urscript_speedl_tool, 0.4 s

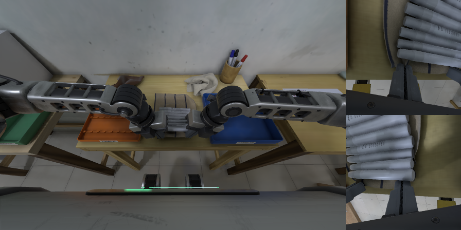R 64 410 186, -38 92 0, 92 38 -1, 2. L -47 410 183, 29 96 0, 96 -29 0, 2. Base. Head 0 56. Camera 440, 0 83 56, 100 0 0

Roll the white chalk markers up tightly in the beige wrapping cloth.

speedl(in_tool([0.016, -0.009, -0.023, -0.06, -0.13, -0.01]), a=5) # right
rq_move(255) # right
speedl(in_tool([0.018, 0.009, -0.025, -0.14, -0.13, -0.01]), a=5) # left
rq_move(246) # left
set_base([0.000, 0.000, 0.000])
set_head([0.00, 0.00])
